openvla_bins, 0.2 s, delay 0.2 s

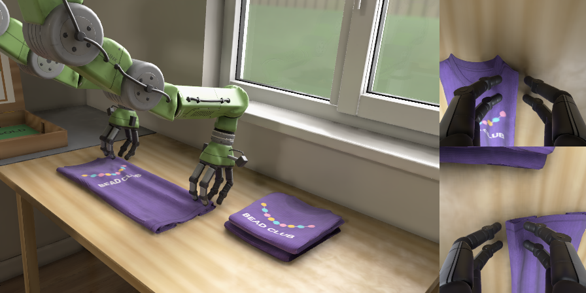R -31 134 1111, -23 96 13, -64 -5 -77, 36, tips 18 -26 147, 18 26 147, -18 26 146, -18 -26 146. L -331 24 1370, -24 96 13, 64 6 77, 36, tips 18 26 147, 18 -26 146, -18 -26 146, -18 26 146. Base. Camera 513, 7 -94 -32

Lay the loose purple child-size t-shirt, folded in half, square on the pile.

130 127 130 130 129 126 73 128 128 128 128 128 128 128 128 128 128 128 128 129 128 129 130 129 126 73 128 128 128 128 128 128 128 128 128 128 128 128 128 128 128
